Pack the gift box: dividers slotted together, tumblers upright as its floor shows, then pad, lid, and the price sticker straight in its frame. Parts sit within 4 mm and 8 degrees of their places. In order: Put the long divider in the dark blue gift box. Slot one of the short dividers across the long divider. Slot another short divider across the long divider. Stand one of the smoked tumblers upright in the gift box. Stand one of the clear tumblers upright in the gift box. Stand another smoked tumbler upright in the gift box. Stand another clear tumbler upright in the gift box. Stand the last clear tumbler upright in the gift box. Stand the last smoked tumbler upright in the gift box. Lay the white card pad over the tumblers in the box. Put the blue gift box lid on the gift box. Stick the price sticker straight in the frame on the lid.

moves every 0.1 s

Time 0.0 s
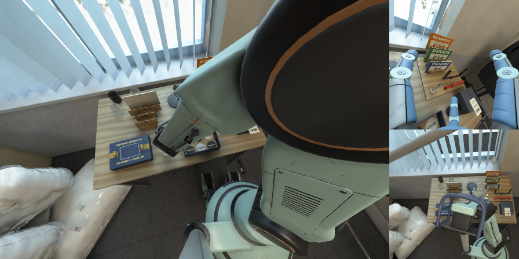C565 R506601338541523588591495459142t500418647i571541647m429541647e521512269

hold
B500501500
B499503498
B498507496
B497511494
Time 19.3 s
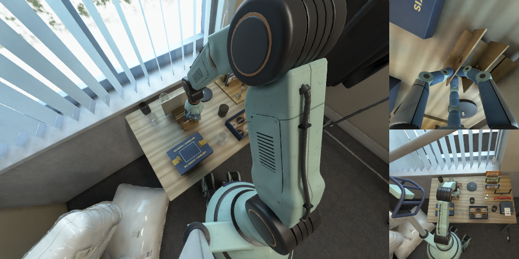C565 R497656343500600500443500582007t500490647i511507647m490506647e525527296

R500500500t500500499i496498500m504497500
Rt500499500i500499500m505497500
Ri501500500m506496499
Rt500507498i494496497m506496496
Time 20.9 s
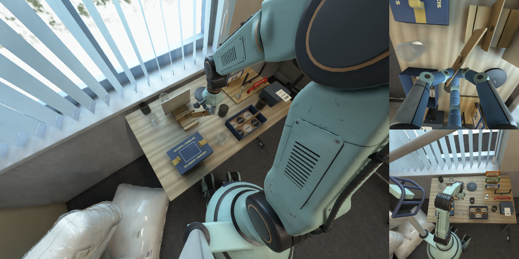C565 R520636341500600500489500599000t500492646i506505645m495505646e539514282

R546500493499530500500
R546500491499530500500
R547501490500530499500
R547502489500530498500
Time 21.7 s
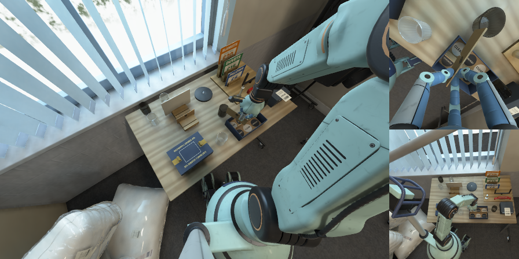C565 R561638331499600500571500570000t500492646i506505645m495505646e552510276

R536505489500522499500
R522506493499514499500
R510507497499507499500
R503505500
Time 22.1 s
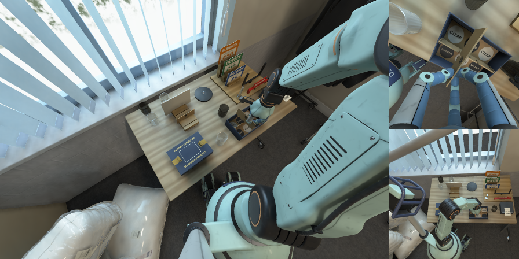C565 R569641329500600499583500556000t500492646i506505645m495505646e555510277

R501501500
hold
hold
hold
R499504499504500502500
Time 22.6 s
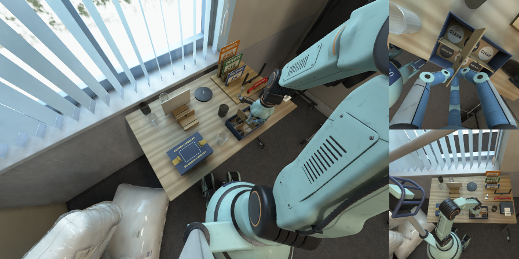C565 R570641329500600499583500556000t500492646i506505645m495505646e555510277

R500507497507501504500
R502505497506501504500
R502504498504500503500
R501505499
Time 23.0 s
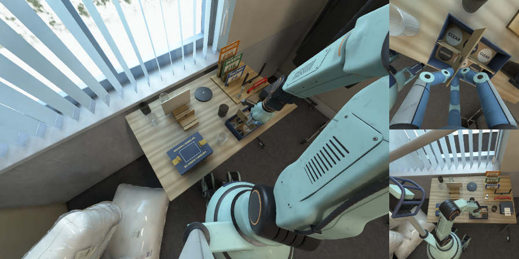C565 R570643328495600508583500555000t500492646i506505645m495505646e556510276

R500505499
R500503499
R501502499
R501501499
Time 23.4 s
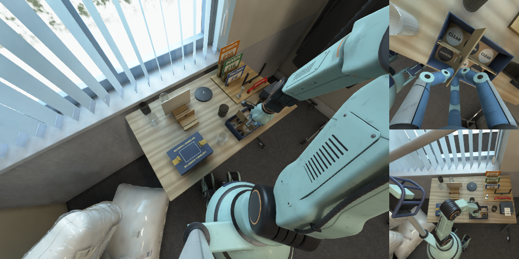C565 R570645327495600508583500556000t500492646i506505645m495505646e557510278

R501501498
R500501499499500499500
R500502501497500498500
R499504502496500497500
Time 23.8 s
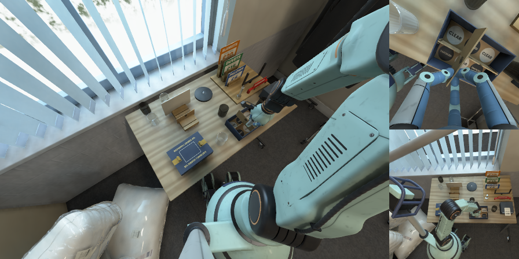C565 R570645327496600506583500556000t500492646i506505645m495505646e556511278

R499506503496500497500
R498509502497500498500
R499512501
R500514501500499500500
